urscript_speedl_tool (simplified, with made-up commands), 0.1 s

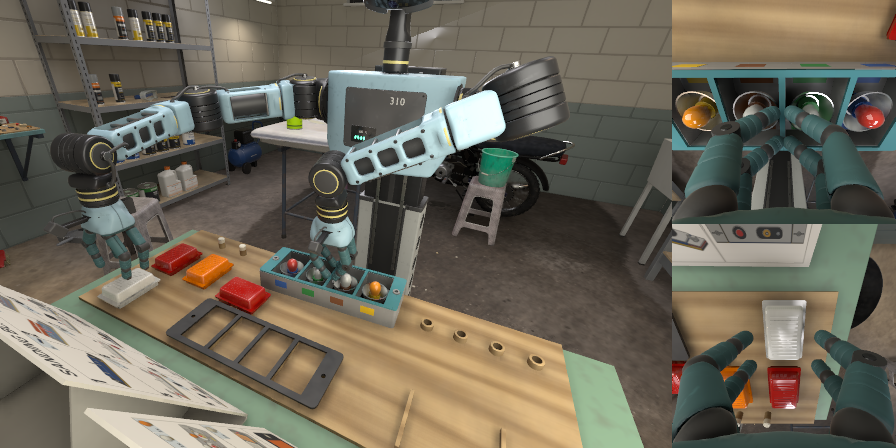R -417 380 525, 0 100 0, -91 0 42, 63, tips 19 -40 131, 19 40 131, -19 40 131, -19 -40 131. L 10 399 556, 5 99 11, -92 0 39, 3, tips 19 8 132, 19 -12 131, -19 -7 131, -19 7 130. Base. Camera 464, 2 47 89, 100 -4 0

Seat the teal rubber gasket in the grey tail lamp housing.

right: speedl(in_tool([0.000, 0.000, 0.000, 0.00, 0.00, 0.00]), a=5)
right: rq_move(110)
right: set_thumb([0.000, 0.000, 0.000])
right: set_index([0.000, 0.000, 0.000])
right: set_middle([0.000, 0.000, 0.000])
right: set_ring([0.000, 0.000, 0.000])
left: speedl(in_tool([0.000, 0.000, 0.000, 0.00, 0.00, 0.00]), a=5)
left: rq_move(229)
left: set_thumb([0.000, 0.029, -0.003])
left: set_index([0.000, -0.023, -0.003])
left: set_middle([0.000, -0.021, 0.001])
left: set_ring([0.000, 0.014, 0.002])
set_base([0.000, 0.000, 0.00])
